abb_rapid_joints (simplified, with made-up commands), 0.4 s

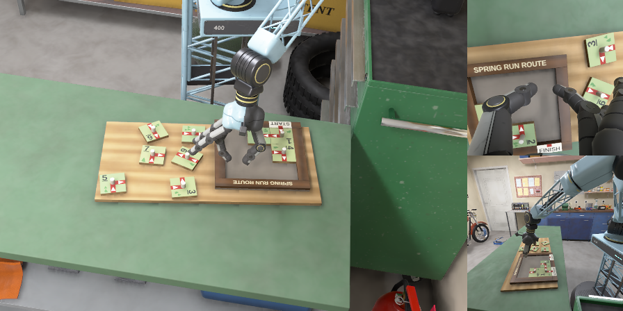R joints -43 50 -64 112 64 45 49, 729 -54 78, 23 -8 -97, -23 -97 3, 29, tips 0 -27 176, 30 124 157, 0 25 178, -30 123 159. Torso joints 549. Base. Camera 1871 -282 1320, -67 13 -73, 11 99 7
MoveAbsJ [-43.4,49.7,-64.3,111.6,64.4,45.0,49.4], v10, fine, tool0;
g_MoveTo 29.0;
Set_thumb [0.0,-27.2,176.0];
Set_index [30.3,124.2,157.0];
Set_middle [0.0,25.1,178.4];
Set_ring [-30.3,122.7,158.9];
Set_torso [549.1];
Set_base [0.0,0.0,0.0];

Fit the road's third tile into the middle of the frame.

MoveAbsJ [-27.5,45.2,-54.2,107.4,64.6,46.8,12.5], v200, fine, tool0;
Set_thumb [0.0,-26.6,175.9];
Set_index [30.3,124.5,156.7];
Set_middle [0.0,25.2,178.4];
Set_ring [-30.3,125.2,156.4];
Set_base [-0.1,0.0,0.0];
